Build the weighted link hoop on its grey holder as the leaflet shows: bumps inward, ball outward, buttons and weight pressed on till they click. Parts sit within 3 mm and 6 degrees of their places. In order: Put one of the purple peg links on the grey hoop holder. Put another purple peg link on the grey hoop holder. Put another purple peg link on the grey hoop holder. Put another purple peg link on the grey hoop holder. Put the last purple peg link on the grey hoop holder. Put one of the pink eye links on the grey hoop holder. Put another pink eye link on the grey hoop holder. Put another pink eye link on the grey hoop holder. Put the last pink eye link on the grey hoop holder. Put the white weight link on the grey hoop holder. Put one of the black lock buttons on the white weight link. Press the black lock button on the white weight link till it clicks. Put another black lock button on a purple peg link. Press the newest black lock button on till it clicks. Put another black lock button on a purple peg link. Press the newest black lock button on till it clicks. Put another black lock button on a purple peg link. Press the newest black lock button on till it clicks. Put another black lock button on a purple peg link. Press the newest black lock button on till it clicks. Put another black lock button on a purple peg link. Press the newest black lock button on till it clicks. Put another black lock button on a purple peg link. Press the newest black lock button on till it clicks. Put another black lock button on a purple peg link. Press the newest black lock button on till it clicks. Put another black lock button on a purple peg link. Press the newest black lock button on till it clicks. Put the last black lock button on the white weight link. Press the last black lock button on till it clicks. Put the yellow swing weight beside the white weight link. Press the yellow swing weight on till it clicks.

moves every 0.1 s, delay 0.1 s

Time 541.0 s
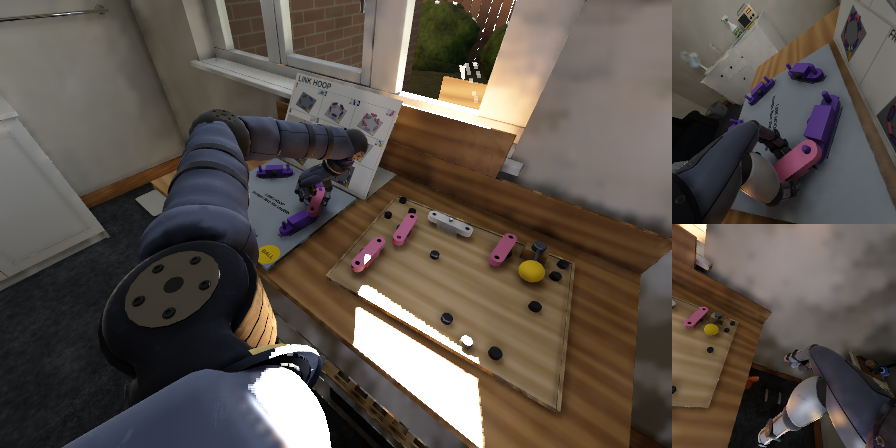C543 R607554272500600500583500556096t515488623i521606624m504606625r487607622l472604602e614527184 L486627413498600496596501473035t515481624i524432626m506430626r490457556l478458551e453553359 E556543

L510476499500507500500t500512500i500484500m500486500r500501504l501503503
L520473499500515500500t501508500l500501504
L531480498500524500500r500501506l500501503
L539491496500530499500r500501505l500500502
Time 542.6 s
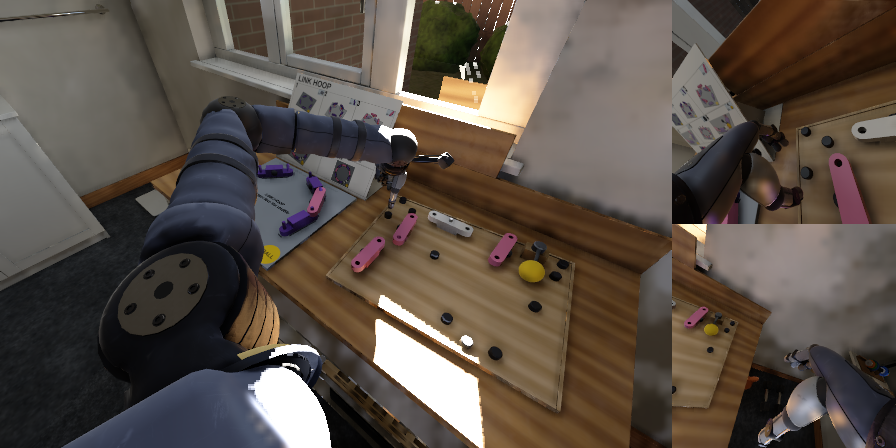C543 R607554272500600500583500556096t515488623i521606624m504606625r487607622l472604602e614527184 L541616402497600501475500403063t515492624i524415626m507415626r490460566l479460559e459549360 E556543

L537500486499533499500
L537500485499533499500
L537500484500533499500
L537499483500532499500
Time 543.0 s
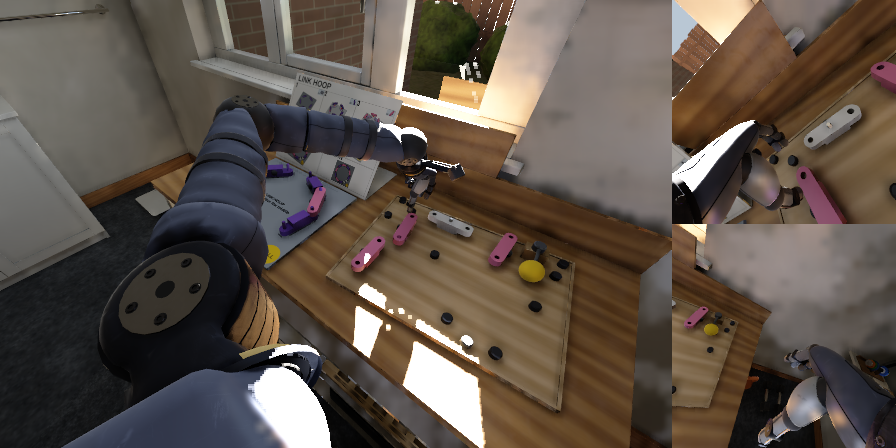C543 R607554272500600500583500555096t515488623i521606624m504606625r487607622l472604602e614527184 L559616395498600501427499431063t515492624i524415626m507415626r490460566l479460559e467549361 E556543

L536499482499532499500e524500501
L536500481499533499500e526501500
L535500481499533499500
L535500479500533500500
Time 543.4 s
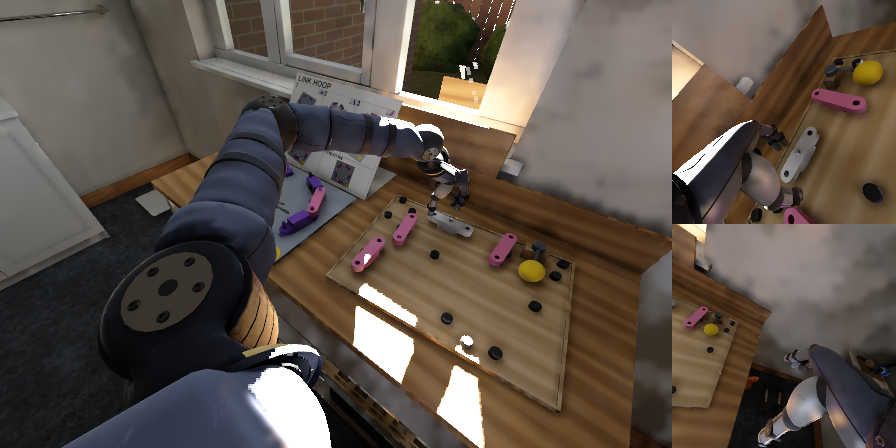C543 R607554272500600500583500555096t515488623i521606624m504606625r487607622l472604602e614527184 L573616388499600501406500467063t515492624i524415626m507415626r490460566l479460559e475549361 E556543

L534500478500533500500
L534500477500534500500
L534500477500534500500
L534501476500533500500
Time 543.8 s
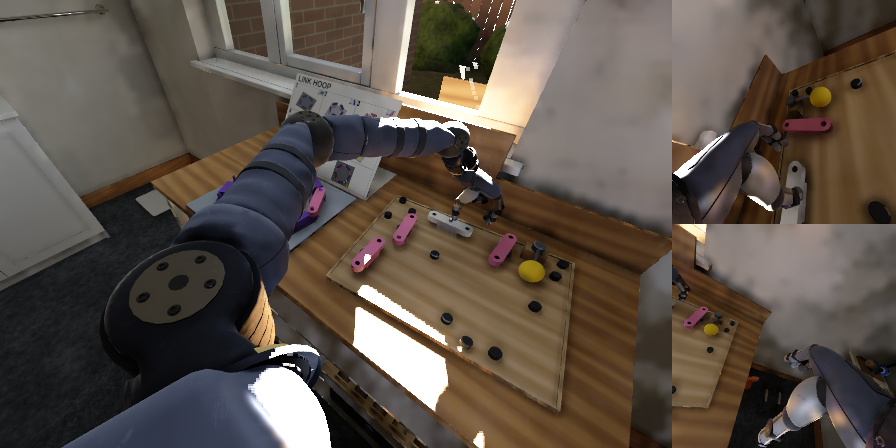C543 R607554272500600500583500555096t515488623i521606624m504606625r487607622l472604602e614527184 L588616379499600501401499515063t515492624i524415626m507415626r490460566l479460559e491555359 E556543

L532504476500531500500
L529506477500529500500
L522510482500523500500
L515515488500515500500
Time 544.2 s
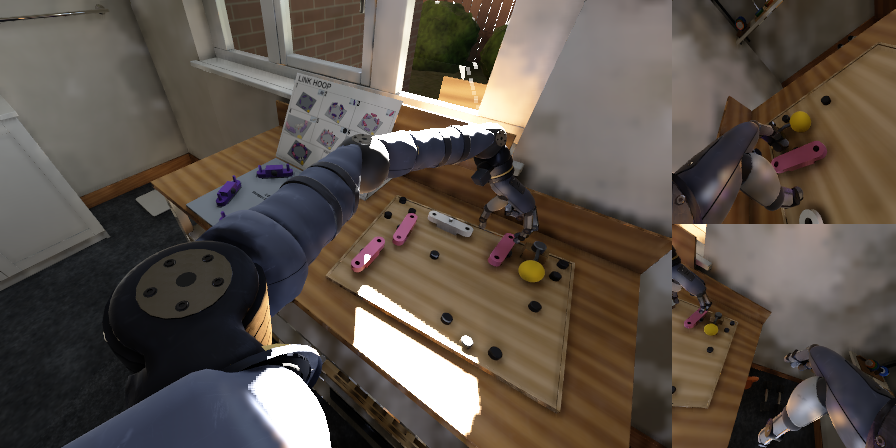C543 R607554272500600500583500555096t515488623i521606624m504606625r487607622l472604602e614527184 L603618367500600500421500561063t515492624i524415626m507415626r490460566l479460559e520562346 E556543

L507514494500508500500
L502507498
hold
hold
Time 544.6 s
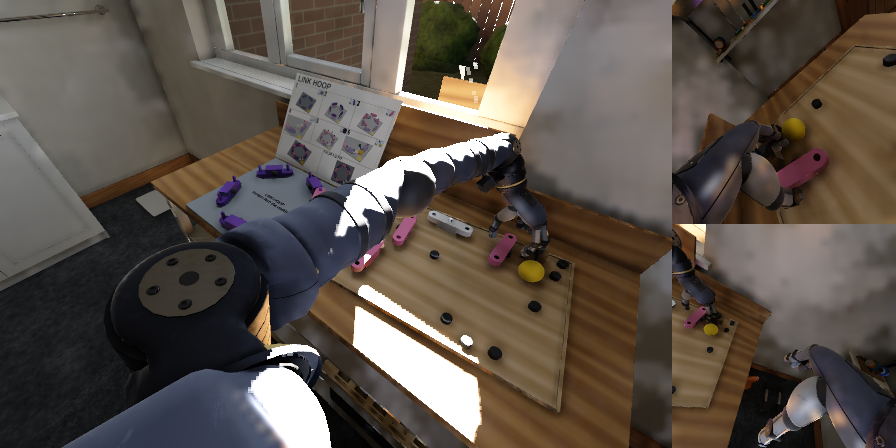C543 R607554272500600500583500555096t515488623i521606624m504606625r487607622l472604602e614527184 L605622365500600500428500569063t515492624i524415626m507415626r490460566l479460559e527564340 E556543

hold
hold
L501509501t500494500i500505500m500505500
L500514501
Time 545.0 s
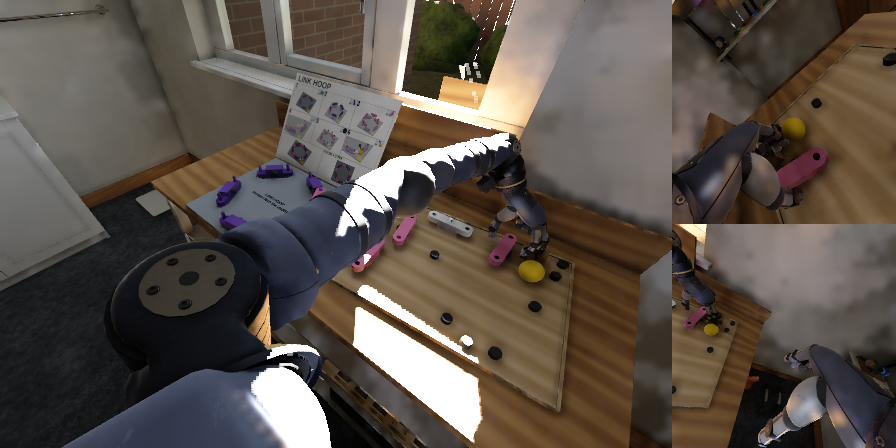C543 R607554272500600500583500556096t515488623i521606624m504606625r487607622l472604602e614527184 L605622365500600500428500569062t515492624i524415626m507415626r490460566l479460559e527564340 E556543

L500511500i500504500m500505500
L500503501t500496500i500505500m500506500
Lt500496500i500505500m500506500
Lt500496500i500505500m500506500
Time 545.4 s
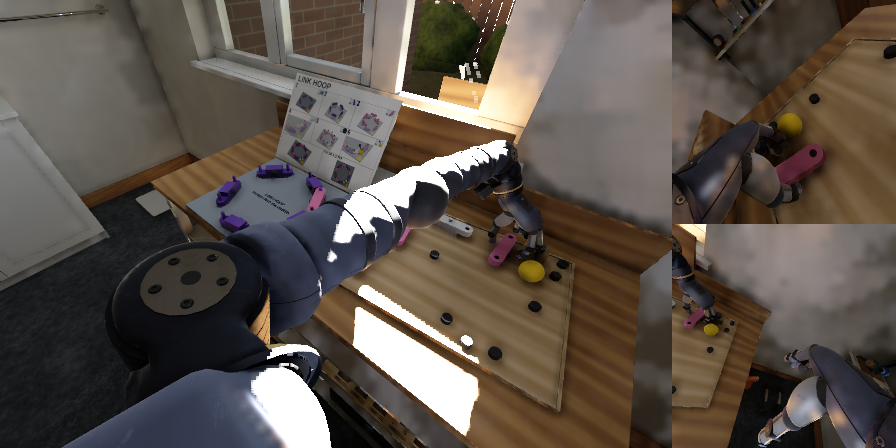C543 R607554272500600500583500555096t515488623i521606624m504606625r487607622l472604602e614527184 L605626365500600500428500569048t515485624i524422626m507423626r490460566l479460559e531566335 E556543

Lt499496500i500506500m500506500
Lt499496500i500506500m500506500
Lt500496500i500506500m500506500
Lt500496500i500506500m500506500
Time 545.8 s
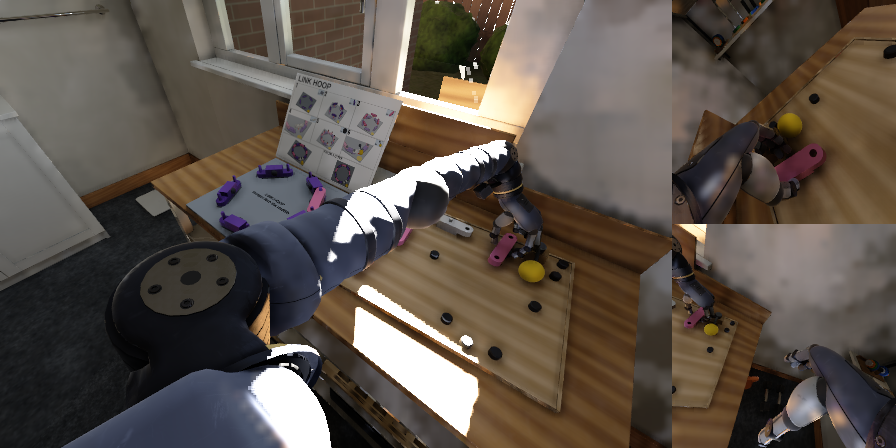C543 R607554272500600500583500556096t515488623i521606624m504606625r487607622l472604602e614527184 L605626365500600500428500569036t515480624i524429626m507430626r490460566l479460559e531566335 E556543

Lt500496500i500506500m500506500
Lt500496500i500506500m500506500
L500497500t500501500i500506500m500501499
L499487500i500506500
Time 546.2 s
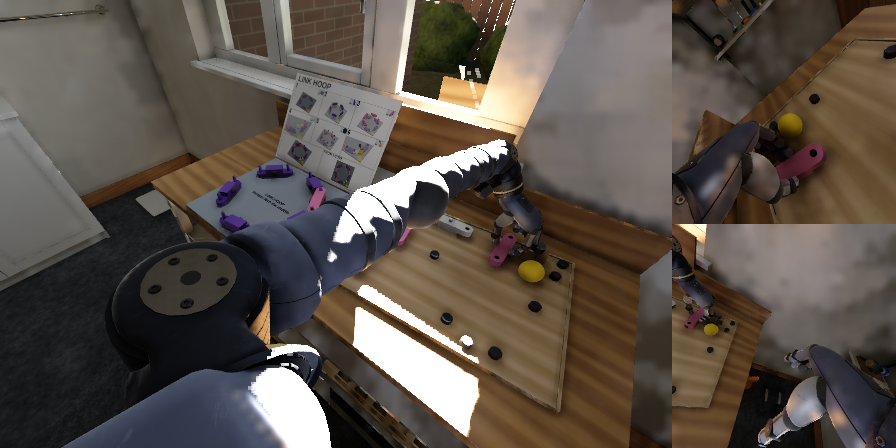C543 R607554272500600500583500556096t515488623i521606624m504606625r487607622l472604602e614527184 L606626365500600500428500569027t515478625i524436626m507435627r490460566l479460559e531566336 E556543

L496477501499499500500t500497499i500502499m500503499
L489475501499497500500t501491499i499502499m499505499r500500499l500500499e462486531
L483477500499495500500t501489498i499503498m499506498r500500497l500500498
L480479499499495500500t500496500i500504500m500504500r500500501l500501501
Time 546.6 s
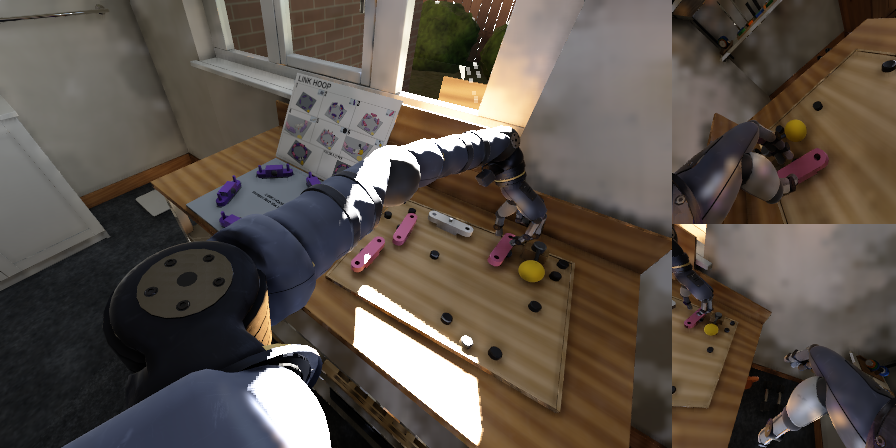C543 R607554272500600500583500556096t515488623i521606624m504606625r487607622l472604602e614527184 L603617366500600500426500567018t516473624i523441625m506440625r490460565l478460559e522562344 E556543

L479480500499494500500t499498501
L467487501500491500500m500502501r500500502
L454495502500488500500t500497501i500504501m500504501
L443499502499486499500t500495500i500504500m500504500e427492520
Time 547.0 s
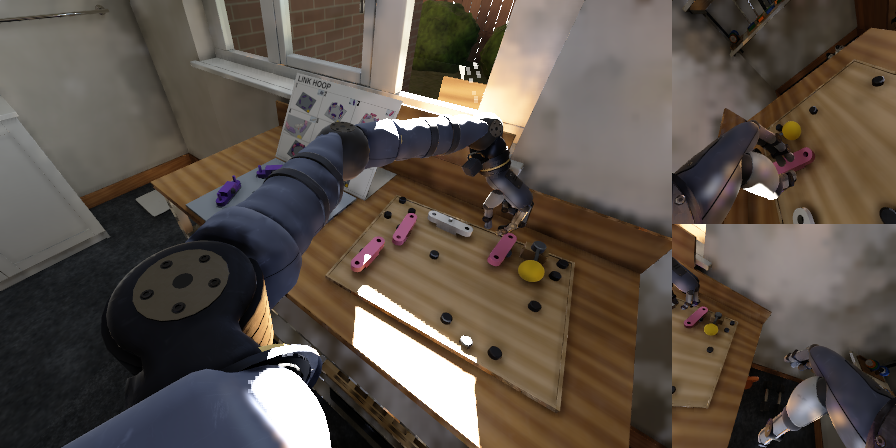C543 R607554272500600500583500556096t515488623i521606624m504606625r487607622l472604602e613527184 L588611366500600500417500556009t515469624i524445626m506444625r490460566l478461560e495557358 E556543

L438500503498485499500t500494500i500505500m500505500
L436500503498484500500t500494500m500504500
L436500504499485500500t500495500
L436500505499485500500t500495500
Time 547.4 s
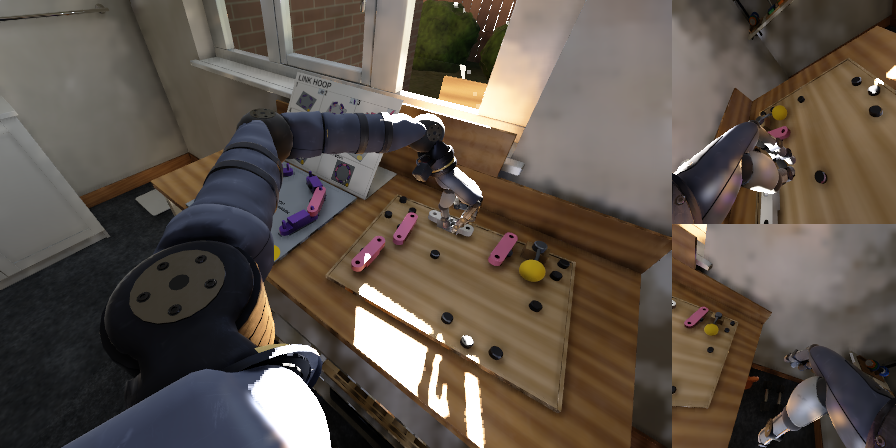C543 R607554272500600500583500556096t515488623i521606624m504606625r487607622l472604602e614527184 L561610368501600499406501535000t515462625i524449626m506449625r490460566l478461560e463554361 E556543

L436500507499486500500t500498499i499501499m500501499
L436500508499486500500t500492497i499504498m500504498r500500498l501499498
L436500509499487500500t501487495i498506497m499506497r500500497l501500497
L436500510499488500500t500495499i500502499m500502499r500500497l501499497
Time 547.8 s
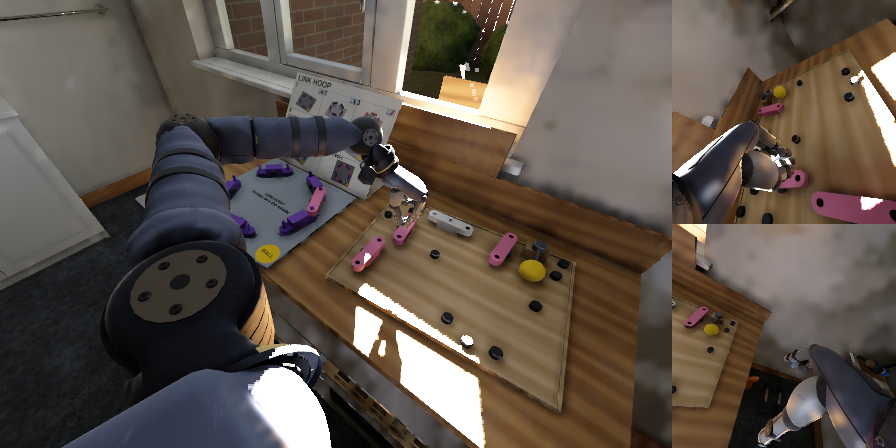C543 R607554272500600500583500556096t515488623i521606624m504606625r487607622l472604602e614527184 L537610371502600498402502517000t515459624i523450625m506450625r490460565l479461559e442554355 E556543

L436499512499488500500t500497500i500501500r500500497l501500497
L437500513499488501500r500500497l500500498
Re500499500 L437500513499489501500t500497499r500499498l500499498e460501465
L437500514499490500500
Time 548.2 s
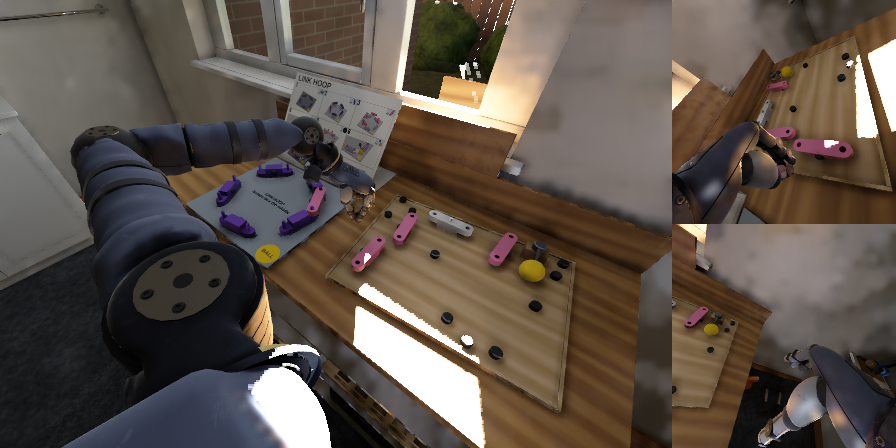C543 R607554272500600500583500556096t515488623i521606624m504606625r487607622l472604602e614527184 L510610376502600498400502499000t515459625i524450625m507450625r490460561l479461555e419553342 E556543

L437500515499490500500
L437501516499491500500
L438500517499491500500
L438500518499492500500e484505475
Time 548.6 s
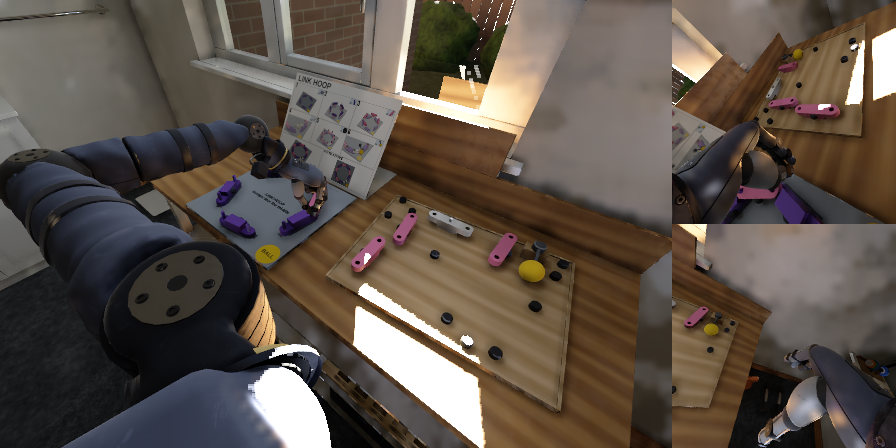C543 R607554272500600500583500556096t515488623i521606624m504606625r487607622l472604602e614527184 L480610384504600497401504483000t515459624i524450625m507450625r490459561l479459554e404554324 E556543

L438500519500492500500e488506480
L439500520500493500500e492507485
L439500521500493500500
L440500522499494500500
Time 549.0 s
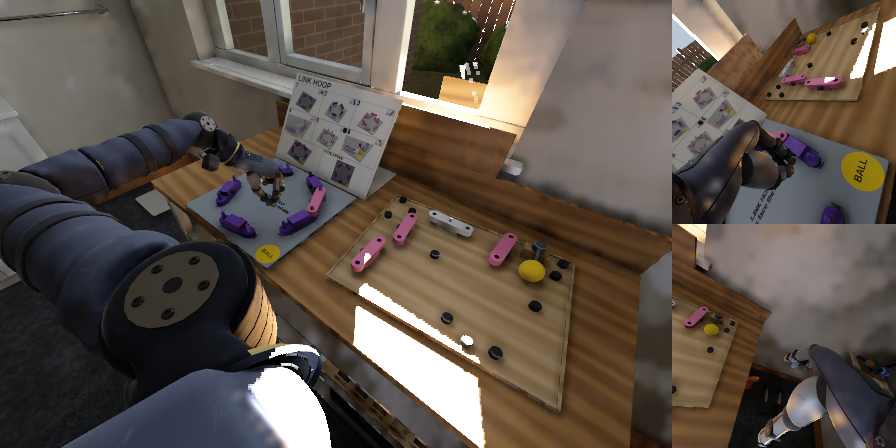C543 R607554272500600500583500556096t515488623i521606624m504606625r487607622l472604602e614527184 L457611392505600497404504474000t515459624i524450625m507450625r490459561l479459554e400556318 E556543

L440500523499495500500
L441501524500495500500
L441504524500495500500
L452509520
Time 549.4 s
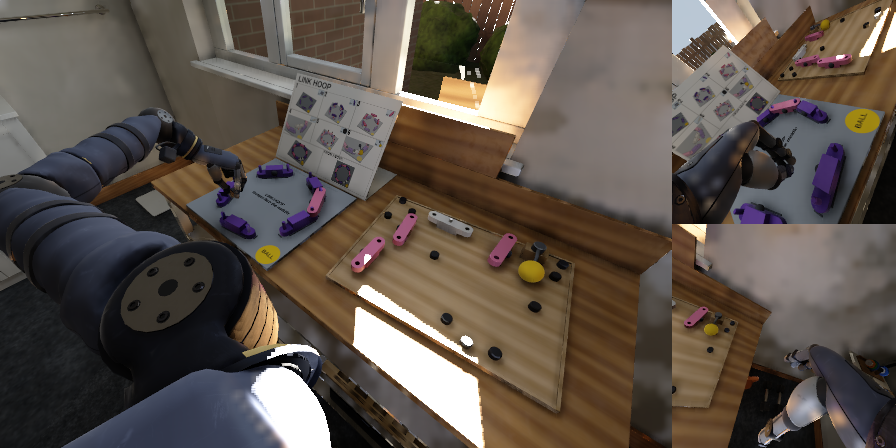C543 R607555272500600500583500556096t515488623i521606624m504606625r487607622l472604602e614527184 L428611403507600497406505465000t515459624i524450625m507450625r490459561l479459554e402559322 E556543

L472516513500499501500
L490516506500499501500
L498509502
hold
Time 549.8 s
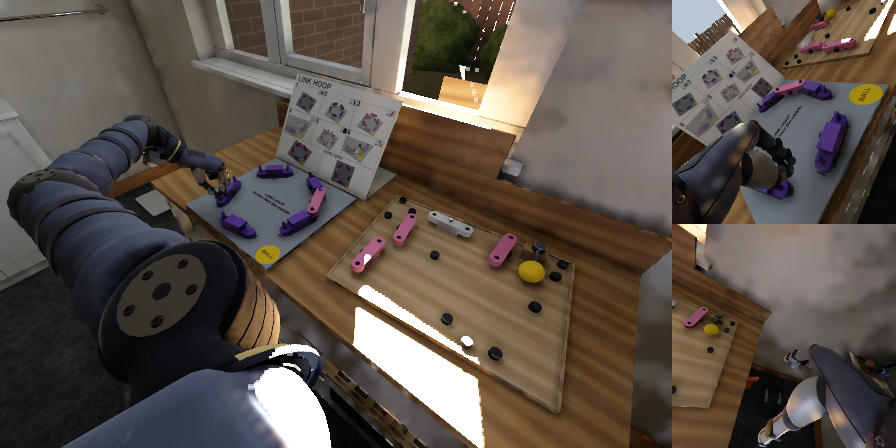C543 R607555272500600500583500556096t515488623i521606624m504606625r487607622l472604602e614527184 L420617406507600496407505464000t515459624i524450625m507450625r490459561l479459554e405560326 E556543

L500499500
hold
hold
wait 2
B503500500
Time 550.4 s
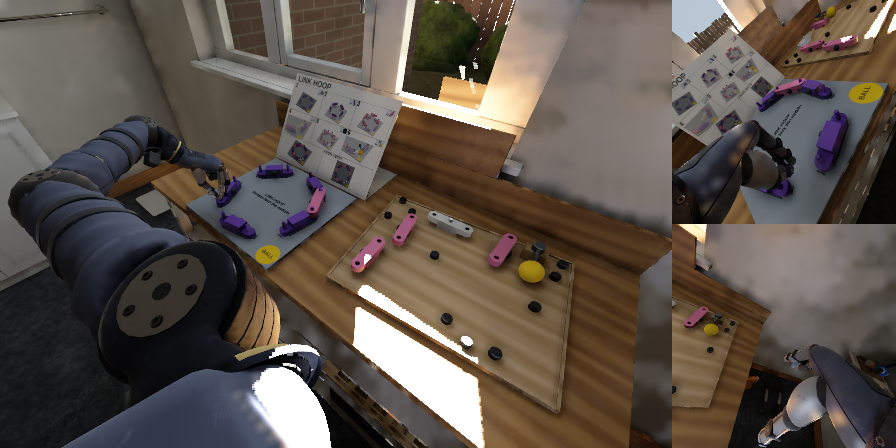C543 R607555272500600500583500555096t515488623i521606624m504606625r487607622l472604602e614527184 L420617406506600496407505464000t515459624i524450625m507450625r490459561l479459554e406560326 E556543

B512500500
B519500500
B518500500
hold
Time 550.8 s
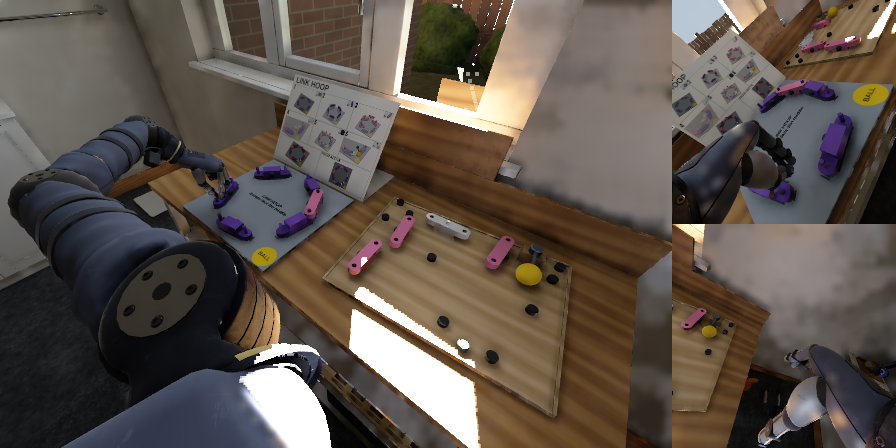C543 R607554272500600500583500555096t515488623i521606624m504606625r487607622l472604602e614527184 L420617407507600497407505464000t515459624i524450625m507450625r490459561l479459554e406560327 E556543

hold
hold
hold
hold
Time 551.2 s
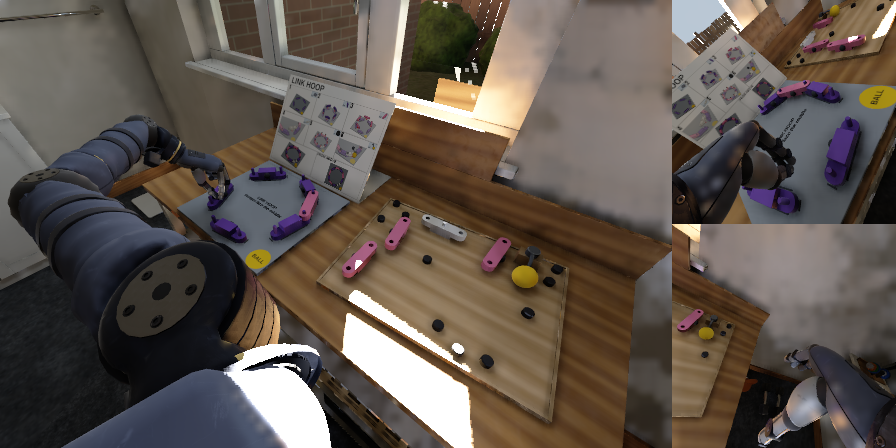C543 R607554272500600500583500556096t515488623i521606624m504606625r487607622l472604602e615527185 L420617407506600497407505464000t515459624i524450625m507450625r490459561l479459554e406560327 E556543

hold
hold
hold
hold
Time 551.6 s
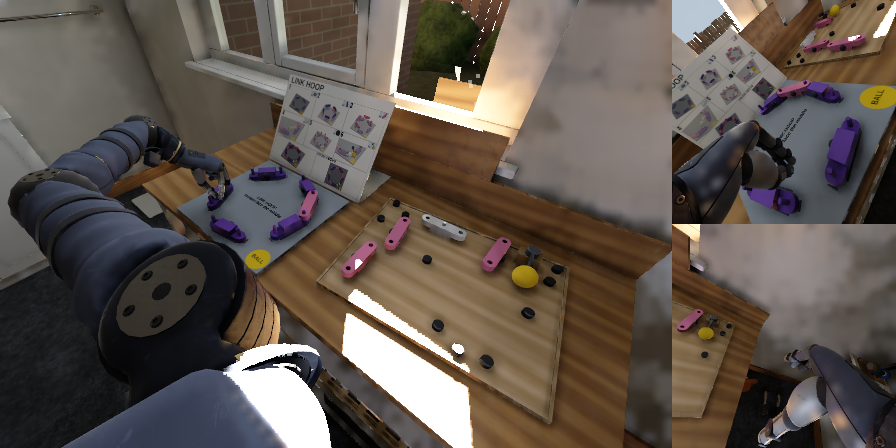C543 R607555272500600500583500556096t515488623i521606624m504606625r487607622l472604602e614527184 L420617406506600496407505464000t515459624i524450625m507450625r490459561l479459554e405560326 E556543

hold
L512498497500502500500
L525497494500505500500t500503500i500496501m500495501r500500501l500500501
L542498490501508501500t500518501i503481502m501480502r500500502l501501503
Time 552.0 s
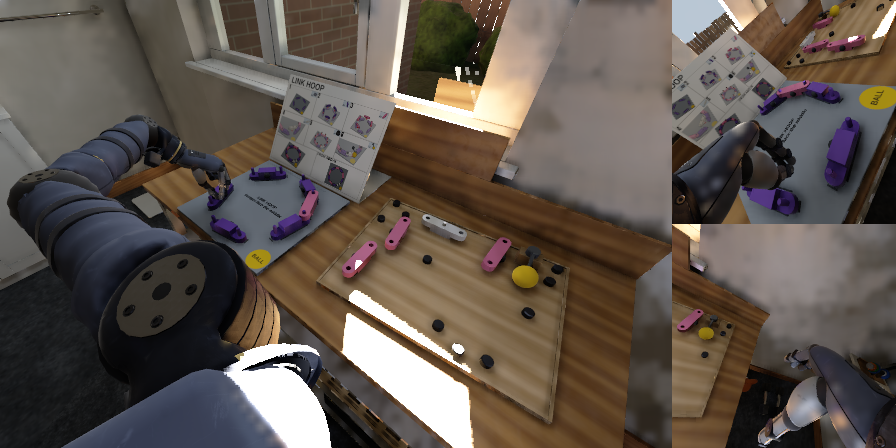C543 R607555272500600500583500556096t515488623i521606624m504606625r487607622l472604602e614527184 L422617406506600496407505465000t515459624i524450625m507450625r490459561l479459554e405560326 E556543

L555499487501510501500t500530500i501466501m500468501r500499503
L562499485500511500500t500528499i499471499m499476499r500500503l500501504
L562500485500511500500t500517499m499484499l500500502
L562500485500511500500m500493499r500500502l500500502
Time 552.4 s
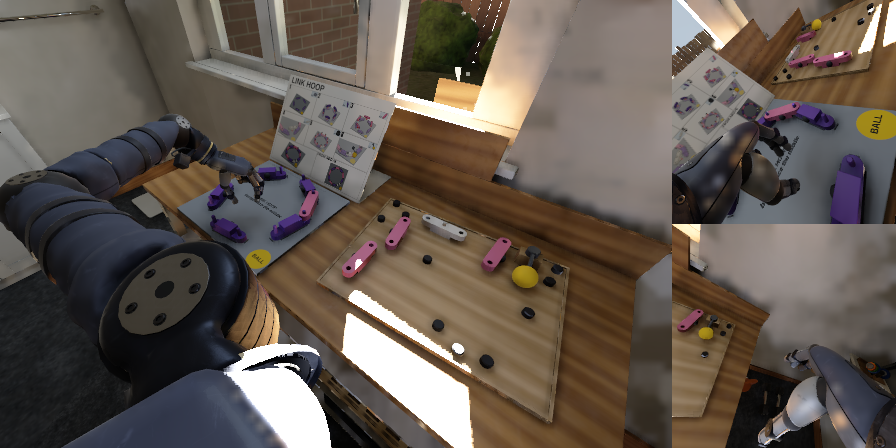C543 R607555272500600500583500555096t515488623i521606624m504606625r487607622l472604602e614527184 L447616400504600496402504480055t515488624i524417626m506420626r490459564l479461559e404559325 E556543

L562500485500511500500t500502500r500501501
L562500485501511500500r500501501
L562500485501511500500
L562499485500511500500
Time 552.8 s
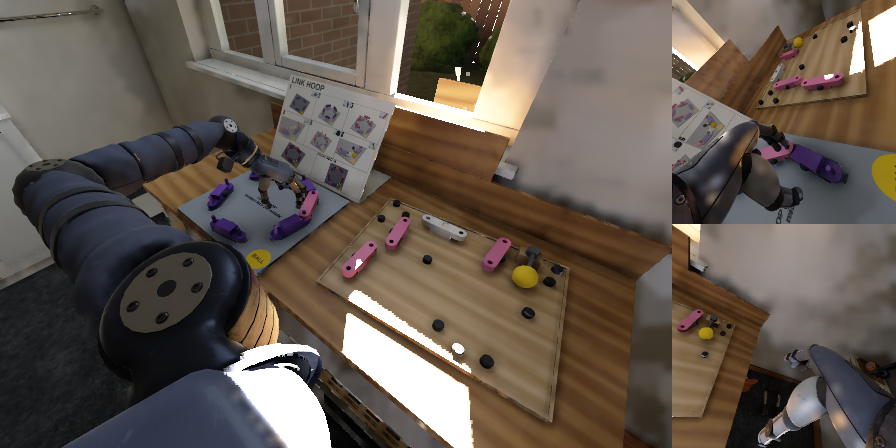C543 R607555272500600500583500555096t515488623i521606624m504606625r487607622l472604602e614527184 L473616393503600497400503496063t515492624i524415626m507415625r490460566l479461560e409557332 E556543

L562499485500511500500
L562500485501512500500
L562500485501512500500
L562499485500511500500
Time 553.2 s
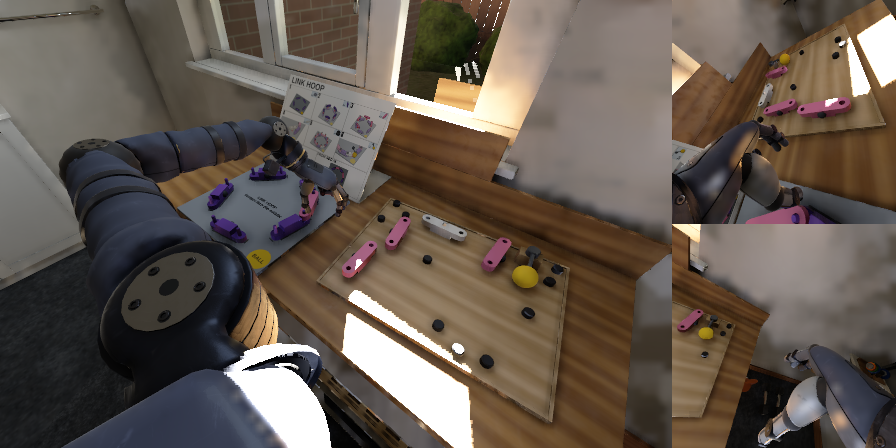C543 R607555272500600500583500555096t515488623i521606624m504606625r487607622l472604602e614527184 L499616387501600497401502513063t515492624i524415626m507415625r490460566l479461560e421555343 E556543

L562499485500511500500
L562500485501511499500
L562500485501511499500
L562500484501511500500e550494522
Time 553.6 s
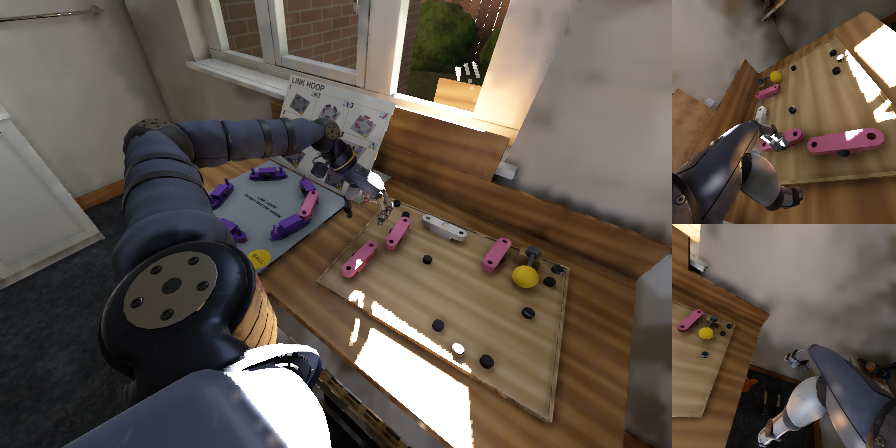C543 R607555272500600500583500555096t515488623i521606624m504606625r487607622l472604602e614527184 L526616380501600497405502530063t515492624i524415626m507415625r490460566l479461560e439553354 E556543

Re500498500 L562499485501511500500e554493519
L561499485501511500500e557496515
L561499485501511500500e559500511
L562500485501511500500e562500506
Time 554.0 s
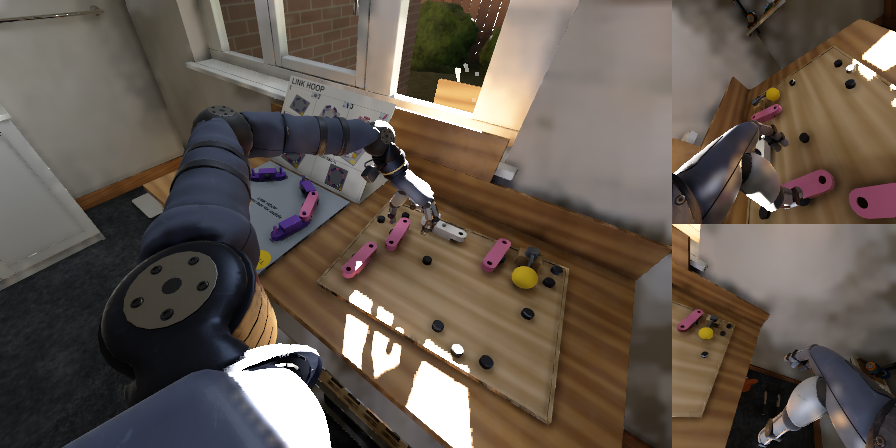C543 R607555272500600500583500555096t515488623i521606624m504606625r487607622l472604602e614527184 L549616375500600498410501543063t515492624i524415626m507415625r490460566l479461560e457552360 E556543

L562500485501511499500e564502502
L562500485501511499500e564503495
L561500485501511499500e568504490
L561503485501511500500
